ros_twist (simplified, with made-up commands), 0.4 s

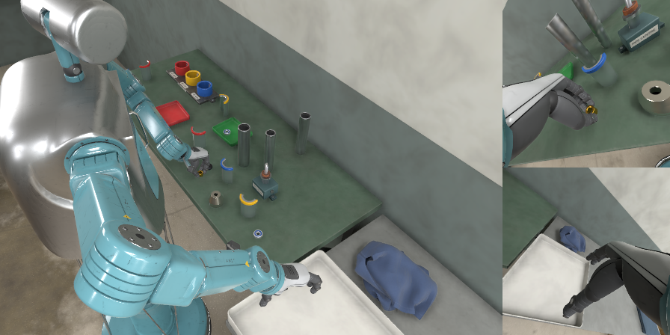R 345 -450 1135, 0 0 -100, 100 0 0, 96, tips 15 -12 123, 21 106 124, 4 106 125. L 306 196 907, 0 0 -100, -84 -54 0, 13, tips 15 -31 124, 24 -59 126, 6 -59 125. Base. Camera 102 -810 1974, 26 65 -72, 93 -35 2

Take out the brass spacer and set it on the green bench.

right_twist: {linear: {x: 0.000, y: 0.000, z: 0.000}, angular: {x: 0.00, y: 0.00, z: 0.00}}
right_gripper: {position: 0.096}
right_thumb: {thumb_x: 0.000, thumb_y: 0.000, thumb_z: 0.000}
right_index: {index_x: 0.000, index_y: 0.000, index_z: 0.000}
right_middle: {middle_x: 0.000, middle_y: 0.000, middle_z: 0.000}
left_twist: {linear: {x: -0.004, y: 0.004, z: -0.075}, angular: {x: -0.01, y: -0.01, z: 0.09}}
left_gripper: {position: 0.000}
left_thumb: {thumb_x: 0.002, thumb_y: -0.008, thumb_z: -0.003}
left_index: {index_x: -0.001, index_y: 0.005, index_z: 0.000}
left_middle: {middle_x: 0.000, middle_y: 0.005, middle_z: -0.003}
cmd_vel: {linear: {x: 0.000, y: 0.000}, angular: {z: 0.000}}
